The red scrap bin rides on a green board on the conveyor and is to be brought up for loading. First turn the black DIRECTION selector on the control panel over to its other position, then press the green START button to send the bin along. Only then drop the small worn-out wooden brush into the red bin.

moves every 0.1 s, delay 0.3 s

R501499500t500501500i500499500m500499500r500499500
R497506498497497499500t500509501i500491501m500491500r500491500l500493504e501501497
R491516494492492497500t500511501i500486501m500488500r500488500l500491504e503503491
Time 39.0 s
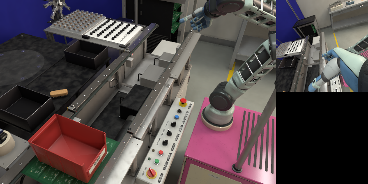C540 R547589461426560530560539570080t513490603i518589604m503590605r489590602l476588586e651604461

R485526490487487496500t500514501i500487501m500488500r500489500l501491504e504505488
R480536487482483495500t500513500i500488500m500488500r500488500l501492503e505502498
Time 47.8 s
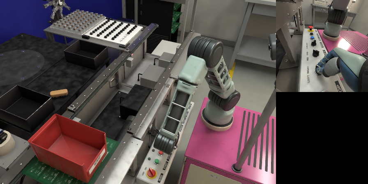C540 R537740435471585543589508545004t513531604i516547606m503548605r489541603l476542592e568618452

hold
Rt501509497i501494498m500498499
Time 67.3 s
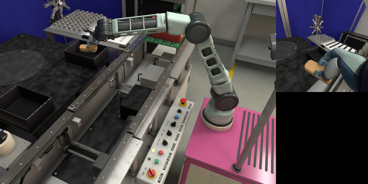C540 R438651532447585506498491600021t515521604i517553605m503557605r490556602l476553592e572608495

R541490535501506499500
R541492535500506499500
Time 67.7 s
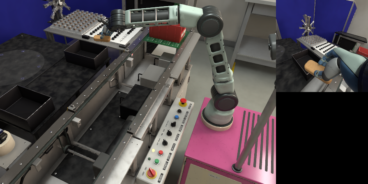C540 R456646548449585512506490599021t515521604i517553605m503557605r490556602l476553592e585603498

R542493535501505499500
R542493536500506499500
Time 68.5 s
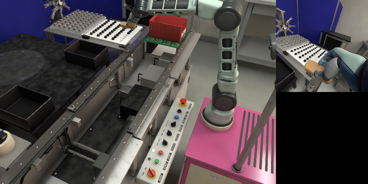C540 R492641581455587519522490597021t515521604i517553605m503557605r490556602l476553592e605598500

R542498536496504498500
R541500536496503498500
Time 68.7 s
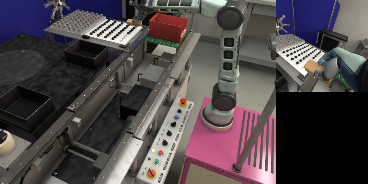C540 R501641589457588520525490596021t515521604i517553605m503557605r490556602l476553592e608598500

R542500536495503498500
R541501536494503499500
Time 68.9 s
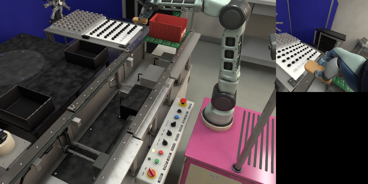C540 R510641597458589519528493596021t515521604i517553605m503557605r490556602l476553592e610598501

R541502536494503499500
R542503537494502498500
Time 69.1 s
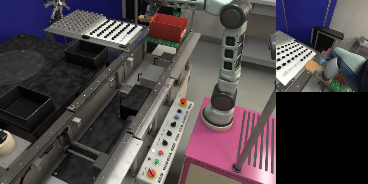C540 R519641605460590517530496595021t515521604i517553605m503557605r490556602l476553592e611598502

R540503534494502498500
R530502526495502499500
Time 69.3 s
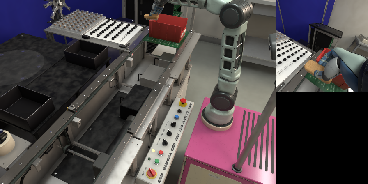C540 R528642613461591513532500595021t515521604i517553605m503557605r490556602l476553592e610598504

R520501517497501500500
R516501512498501500500e502501510
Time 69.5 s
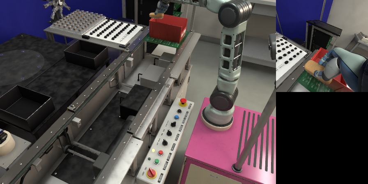C540 R537643621463592509534504594021t515521604i517553605m503557605r490556602l476553592e609598507

R515501512497501499500e506501513
R517500513497501499500e507502515
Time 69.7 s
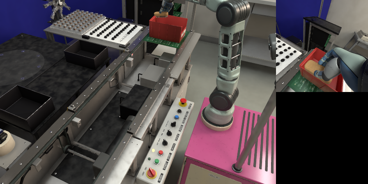C540 R542643626463593506535508593021t515521604i517553605m503557605r490556602l476553592e608599509

R518500515497501500500e507502515
R519500515497501500500e507502516
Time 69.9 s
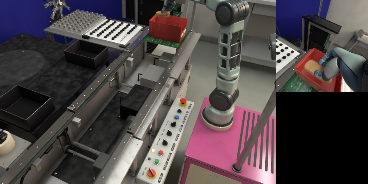C540 R546644629464593505536509593021t515521604i517553605m503557605r490556602l476553592e609599512

R513500510e505502511
hold
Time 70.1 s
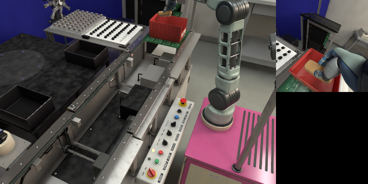C540 R549645632464593503536511592021t515521604i517553605m503557605r490556602l476553592e611599515

hold
hold
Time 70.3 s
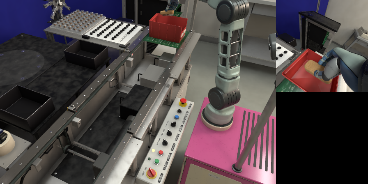C540 R553645636464593501537513592021t515521604i517553605m503557605r490556602l476553592e612600518

hold
hold
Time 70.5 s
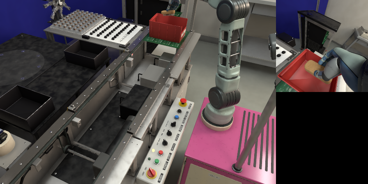C540 R554645636464593501537513592021t515521604i517553605m503557605r490556602l476553592e612600518

hold
R500499498
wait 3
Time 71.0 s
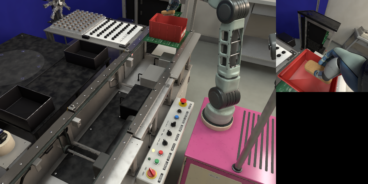C540 R554645636464593501537513592021t515521604i517553605m503557605r490556602l476553592e612600518

R501515498
R501533498
R501544499
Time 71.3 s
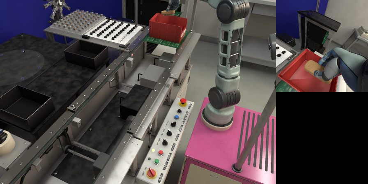C540 R553645636464593501537513592021t515521604i517553605m503557605r490556602l476553592e612600518

R501549499
R501547499
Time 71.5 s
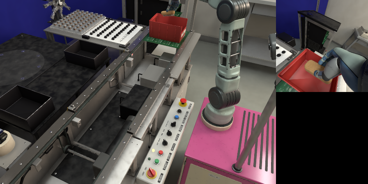C540 R554650636464593501537513592021t515521604i517553605m503557605r490556602l476553592e612600518

R501544499
R500535499
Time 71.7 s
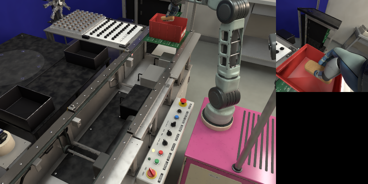C540 R554661636464593501537513592021t515521604i517553605m503557605r490556602l476553592e612600519

R500524499
R501512499
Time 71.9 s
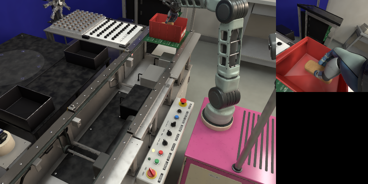C540 R554671636464593501537513592021t515521604i517553605m503557605r490556602l476553592e611601521

hold
Rl501498500
